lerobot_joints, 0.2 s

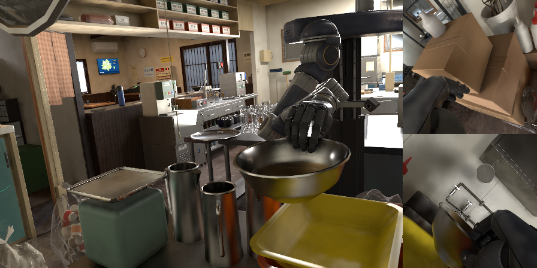R joints 79 40 -71 105 -20 -62 50, 531 -504 309, 42 -51 -76, 59 -49 65, 0, tips 18 43 122, 21 57 125, 4 54 122, -12 57 121, -27 64 109. L joints -7 96 -59 79 49 -113 68, 488 -83 465, 0 0 -100, -100 0 0, 96, tips 15 12 123, 21 -106 124, 4 -106 125, -13 -107 122, -28 -104 102. Torso joints 678. Camera 1106 -821 482, -97 16 -19, 18 98 -9
{"right_j1.pos": 78.6, "right_j2.pos": 39.7, "right_j3.pos": -71.3, "right_j4.pos": 104.7, "right_j5.pos": -19.7, "right_j6.pos": -62.0, "right_j7.pos": 49.9, "right_grip.pos": 0, "right_thumb_x.pos": 17.8, "right_thumb_y.pos": 43.4, "right_thumb_z.pos": 121.7, "right_index_x.pos": 21.4, "right_index_y.pos": 57.3, "right_index_z.pos": 124.9, "right_middle_x.pos": 3.9, "right_middle_y.pos": 53.6, "right_middle_z.pos": 122.5, "right_ring_x.pos": -12.1, "right_ring_y.pos": 56.7, "right_ring_z.pos": 121.4, "right_little_x.pos": -27.0, "right_little_y.pos": 63.7, "right_little_z.pos": 109.5, "left_j1.pos": -6.9, "left_j2.pos": 95.9, "left_j3.pos": -59.5, "left_j4.pos": 79.0, "left_j5.pos": 49.5, "left_j6.pos": -113.1, "left_j7.pos": 68.4, "left_grip.pos": 100, "left_thumb_x.pos": 15.0, "left_thumb_y.pos": 12.0, "left_thumb_z.pos": 123.1, "left_index_x.pos": 21.1, "left_index_y.pos": -105.6, "left_index_z.pos": 124.2, "left_middle_x.pos": 4.0, "left_middle_y.pos": -106.2, "left_middle_z.pos": 125.3, "left_ring_x.pos": -12.6, "left_ring_y.pos": -106.9, "left_ring_z.pos": 121.5, "left_little_x.pos": -28.2, "left_little_y.pos": -104.3, "left_little_z.pos": 102.2, "t1.pos": 678.1}

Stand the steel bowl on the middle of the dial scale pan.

{"right_j1.pos": 85.9, "right_j2.pos": 40.2, "right_j3.pos": -71.6, "right_j4.pos": 106.8, "right_j5.pos": -17.8, "right_j6.pos": -61.4, "right_j7.pos": 47.8, "right_grip.pos": 0, "right_thumb_x.pos": 14.8, "right_thumb_y.pos": 62.4, "right_thumb_z.pos": 112.6, "right_index_x.pos": 19.4, "right_index_y.pos": 40.7, "right_index_z.pos": 117.7, "right_middle_x.pos": 4.0, "right_middle_y.pos": 52.0, "right_middle_z.pos": 121.6, "right_ring_x.pos": -12.7, "right_ring_y.pos": 55.6, "right_ring_z.pos": 120.9, "right_little_x.pos": -27.5, "right_little_y.pos": 61.2, "right_little_z.pos": 109.1, "left_j1.pos": -6.9, "left_j2.pos": 96.0, "left_j3.pos": -59.4, "left_j4.pos": 78.9, "left_j5.pos": 49.5, "left_j6.pos": -113.1, "left_j7.pos": 68.4, "left_grip.pos": 100, "left_thumb_x.pos": 15.0, "left_thumb_y.pos": 12.0, "left_thumb_z.pos": 123.1, "left_index_x.pos": 21.1, "left_index_y.pos": -105.6, "left_index_z.pos": 124.2, "left_middle_x.pos": 4.0, "left_middle_y.pos": -106.2, "left_middle_z.pos": 125.3, "left_ring_x.pos": -12.6, "left_ring_y.pos": -106.9, "left_ring_z.pos": 121.5, "left_little_x.pos": -28.2, "left_little_y.pos": -104.3, "left_little_z.pos": 102.2, "t1.pos": 677.5}
